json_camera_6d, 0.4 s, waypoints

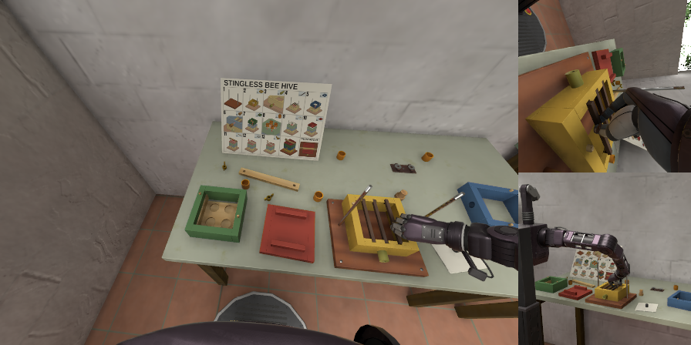R 393 157 567, 1 4 100, -100 -8 1, 0, tips 13 31 105, 14 48 106, 6 37 57, -8 35 51, -18 34 46. Base. Camera 641, 0 -61 -80
{"arm": {"position": [0.393, 0.157, 0.567], "rotation": [-0.077, 0.996, -0.042, -0.997, -0.077, 0.009], "gripper": 0.000, "thumb": [0.013, 0.031, 0.105], "index": [0.014, 0.048, 0.106], "middle": [0.006, 0.037, 0.057], "ring": [-0.008, 0.035, 0.051], "little": [-0.018, 0.034, 0.046]}, "base": [0.000, 0.000, 0.000]}

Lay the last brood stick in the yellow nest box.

{"arm": {"position": [0.393, 0.159, 0.570], "rotation": [-0.077, 0.996, -0.041, -0.997, -0.076, 0.009], "gripper": 0.000, "thumb": [0.014, 0.038, 0.103], "index": [0.015, 0.041, 0.104], "middle": [0.006, 0.037, 0.057], "ring": [-0.008, 0.035, 0.051], "little": [-0.017, 0.034, 0.046]}, "base": [0.000, 0.000, 0.000]}
